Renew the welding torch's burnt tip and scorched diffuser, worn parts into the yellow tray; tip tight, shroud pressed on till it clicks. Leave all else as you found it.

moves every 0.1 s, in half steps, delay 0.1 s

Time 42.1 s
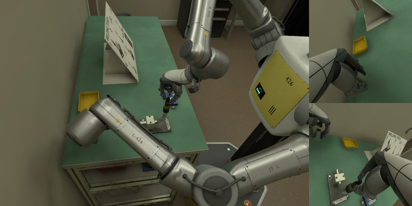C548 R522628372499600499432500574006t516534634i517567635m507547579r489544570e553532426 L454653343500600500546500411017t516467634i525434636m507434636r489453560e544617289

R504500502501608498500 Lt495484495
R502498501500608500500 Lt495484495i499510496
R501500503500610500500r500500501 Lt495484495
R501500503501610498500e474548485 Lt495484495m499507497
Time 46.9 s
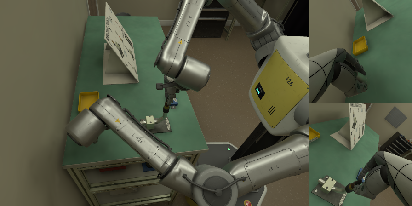C548 R522628372499600500494500600007t516534635i517567635m507545576r489543571e550538418 L454653343500600500546500411017t516468634i525435636m506434635r489453560e544617289

R501500503499608497500 Lt495484495
R501500503500608500500m499501502e474540515 Lt495484495
R503500503500610500500 Lt495484495
R503500503498610499500t501505500i500497500m500502502 Lt495484495
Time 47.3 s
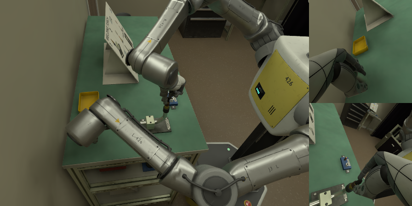C548 R522628372499600501574500568007t516534635i517567635m507546579r489543571e544547420 L454653343500600500546500411017t516468634i525435636m506434635r489453560e544617289

R505500504498610499500t501506500i500495500e484518558 Lt495484495
R505498504498586499500t501506500i501495500 Lt495484495
R506498502498544499500i501495500 Lt495484495
R504498502t500504499i500497499 Lt495484495
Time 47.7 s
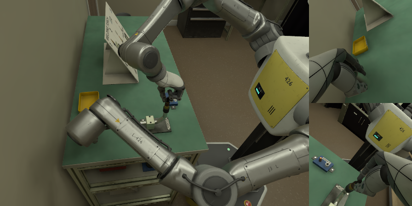C548 R523628373499600501598501517002t516538635i517564636m507547580r489543571e543548428 L454653343500600500546500411017t516468634i525435636m506434635r489453560e544617288

Rt501509497i501494498m500500498r500500498 Lt495484495
R502498501498474499500t502514495i502490496m500500496r500500497 Lt495484495m501506497
R500498500498426499500t502513495r500500497 Lt495484495
R500498500500390500500t501512496m500500497r500500497e507500431 Lt495483495
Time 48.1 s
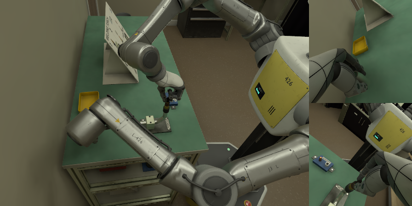C548 R522628373500600499592500538000t517540634i518563636m507548577r489543568e543549426 L454653343500600500546500411017t516468634i525435635m507434635r489453560e544617288

R503498499502378501500t501511497i502488496m500500497r500500497 Lt495483495
R504498500501376503500t501510497m500500497r500500497e525472452 Lt495483495m499506498
R504498502501376503500t501510497i501488496m500500497r500501497 Lt495483495
R501498503502376501500t501510497m500500497r500501497 Lt495483495
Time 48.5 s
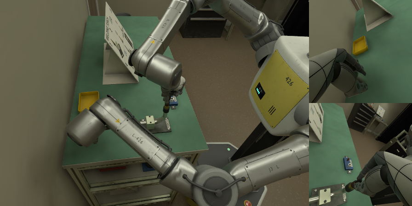C548 R523628372500600499540501592000t517540634i518564636m507548574r489543565e546545418 L454653343500600500546500411017t516468634i525435635m507434635r489453560e544617288

R502498501502376501500e525458508 Lt495483495
R504498502501376503500t501511496m500500497r500501498 Lt495483495
R503498503499376502500 Lt495483495
R503498503500378500500t501510496m500501497r500501498e514470571 Lt495483495
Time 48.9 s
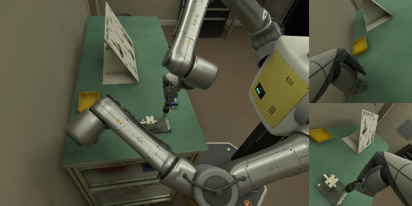C548 R523628372500600500443500582000t517540634i517563635m507548570r489545561e552534423 L454653343500600500546500411017t516468634i525435635m507434635r489453560e544617289

R503498503500378500500 Lt495483495
R501498503499378502500t501511496r500501499e505492602 Lt495483495
R499498502497378501500 Lt495483495
R499496502497402501500t501506498i501495498 Lt495483495
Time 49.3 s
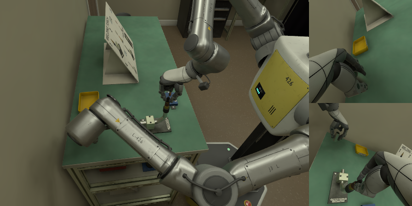C548 R522628373500600501402500519001t517539634i517562635m507549568r489546560e554531437 L454653343500600500546500411017t516468634i525435635m507434635r489453560e544617289

R498498504497448501500t500501500i500501500r500499500 Lt495483495
R499498502498484499500t500501500 Lt495483495
Rt500501500i499502501 Lt495483495
Rt500501499 Lt495483495
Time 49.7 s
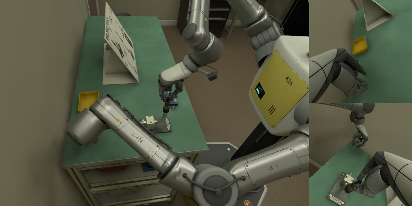C548 R522628373500600500401500484003t516536635i517563635m507549568r489545560e554533451 L454653343500600500546500411017t516468634i525435635m507434635r489453560e544617289

Rt500500499i500502500 Lt495483495
Rt500499499i500502499 Lt495483495
R502498501 Lt495483495
Lt495483495
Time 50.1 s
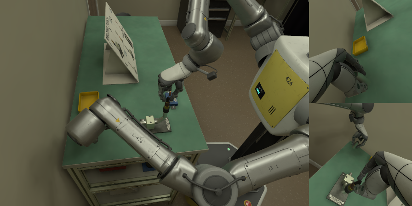C548 R522628373500600500401500485006t516535634i517565635m507549568r489545560e554533452 L454653343500600500546500411017t516468634i525435635m507434635r489453560e544617289

R504498500500524500500 Lt495483495
R506498500500564500500e501486426 Lt495483495
R507498499500596500500 Lt495483495
R506498496502608501500m500500502r500499503 Lt495483495
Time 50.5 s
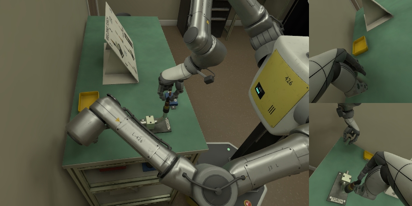C548 R522628373500600499403500523007t516535634i517566635m507549568r489545560e554531440 L454653343500600500546500411017t516468634i525435635m507434635r489453560e544617289

R503500499502610501500i500501500m500497505r500499506e491512398 Lt495483495
R502500501502608501500t500499501m500500506r500499506 Lt495483495
R504500502501608498500m500498505r500499506 Lt495483495
R504500502501610498500m499500507r500499505e479540441 Lt495483495
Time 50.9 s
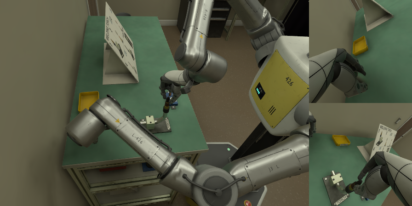C548 R522628373499600499440500580007t516534634i517567635m507547573r489544566e553532426 L454653343500600500546500411017t516468634i525435635m507434635r489453560e544617289

R502500501501610498500r500500504 Lt494483495
R502500501500610500500 Lt494483495
R502500501500610500500m500501502 Lt494483495
R503500503501608498500e473546497 Lt494483495
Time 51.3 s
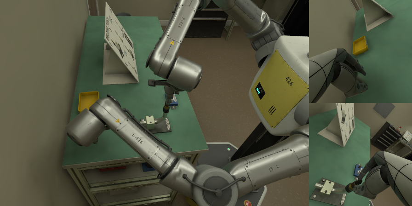C548 R522628372499600500524500597007t516534635i517567635m507547579r489544571e547542417 L454653343500600500546500411017t516468634i525435635m507434635r489453560e544617289

R503500503501608498500m500500501 Lt494483495
R501500503498610499500 Lt494483495i499510497
R503500503498610499500t501505500i500499501e479528545 Lt494483495
R505498504498610499500t501506500i500497501 Lt494483495
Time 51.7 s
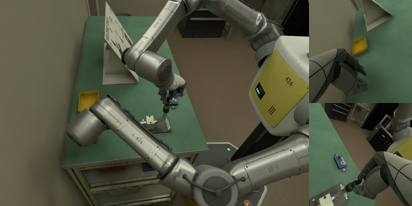C548 R522628372499600501585500552006t516535635i517567635m507547580r489544571e543548423 L454653343500600500546500411017t516468634i526435636m507434635r489453560e544617288

R506498502498586499500t501506500i500496500 Lt494483495
R505498504498544499500i500493500 Lt494483495
Rt500500499i500494500 Lt494483495
R504498502498502499500t501505499i501498499 Lt495484495
